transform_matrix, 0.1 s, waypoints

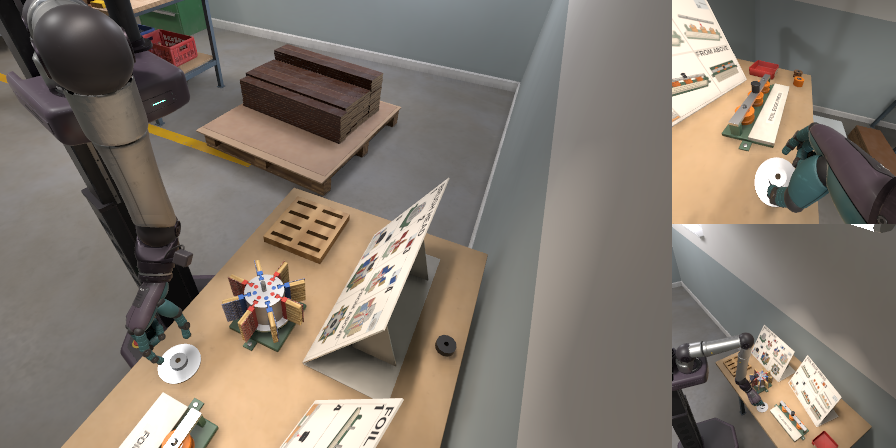R 463 -159 920, 43 7 -90, 15 -99 0, 32, tips 15 15 124, 15 79 125, 6 43 75, -10 40 66, -21 39 60. Base. Camera 925 -215 1625, -46 54 -71, 74 67 3
matrix: 0.890 0.151 0.431 0.463 0.135 -0.989 0.066 -0.159 0.436 -0.001 -0.900 0.920; gripper: 0.032; thumb: 0.015 0.015 0.124; index: 0.015 0.079 0.125; middle: 0.006 0.043 0.075; ring: -0.010 0.040 0.066; little: -0.021 0.039 0.060
base: 0.000 0.000 0.000

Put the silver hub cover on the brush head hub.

matrix: 0.891 0.157 0.425 0.463 0.144 -0.988 0.064 -0.159 0.430 0.004 -0.903 0.910; thumb: 0.015 0.014 0.124; index: 0.015 0.080 0.126; ring: -0.010 0.039 0.065; little: -0.021 0.039 0.059
